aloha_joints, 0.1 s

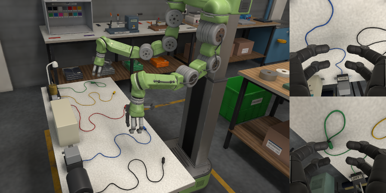R joints 25 3 49 53 145 114 52, 559 -406 83, 20 -5 -98, 41 91 4, 32, tips 18 -24 131, 18 24 131, -18 24 131, -18 -24 131. L joints 16 -9 73 43 138 122 27, 540 326 118, 12 4 -99, 9 99 5, 31, tips 18 24 131, 18 -23 130, -18 -23 130, -18 23 131. Torso joints 742. Base. Camera 845 1128 795, -35 -79 -50, -92 38 5
[0.273, -0.164, 1.268, 0.748, 2.405, 2.131, 0.468, 0.24, 0.018, 0.024, 0.131, 0.018, -0.023, 0.130, -0.018, -0.023, 0.130, -0.018, 0.023, 0.131, 0.430, 0.057, 0.855, 0.923, 2.523, 1.992, 0.914, 0.25, 0.018, -0.024, 0.131, 0.018, 0.024, 0.131, -0.018, 0.024, 0.131, -0.018, -0.024, 0.131, 0.742, 0.000, 0.000, 0.000]

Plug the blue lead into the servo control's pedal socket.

[0.240, -0.234, 1.314, 0.755, 2.410, 2.120, 0.244, 0.25, 0.018, 0.024, 0.131, 0.018, -0.024, 0.131, -0.018, -0.024, 0.131, -0.018, 0.024, 0.131, 0.454, 0.227, 0.785, 0.734, 2.490, 2.018, 0.740, 0.25, 0.018, -0.024, 0.131, 0.018, 0.024, 0.131, -0.018, 0.024, 0.131, -0.018, -0.024, 0.131, 0.742, 0.000, 0.000, 0.000]
